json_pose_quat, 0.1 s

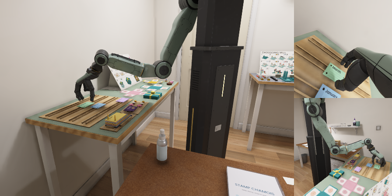R 294 576 53, -1 0 -100, 78 63 -1, 59, tips 20 17 149, 31 94 150, 8 95 150, -13 49 79. Base. Camera -705 721 342, 84 -46 -30, -49 -87 -1
{"arm": {"position": [0.294, 0.576, 0.053], "rotation": [0.004, -0.431, -0.902, 0.005], "gripper": 0.059, "thumb": [0.020, 0.017, 0.149], "index": [0.031, 0.094, 0.150], "middle": [0.008, 0.095, 0.150], "ring": [-0.013, 0.049, 0.079]}, "base": [0.000, 0.000, 0.000]}

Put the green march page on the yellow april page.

{"arm": {"position": [0.294, 0.577, 0.046], "rotation": [0.002, -0.431, -0.902, 0.001], "thumb": [0.019, 0.016, 0.149], "middle": [0.008, 0.096, 0.150]}}
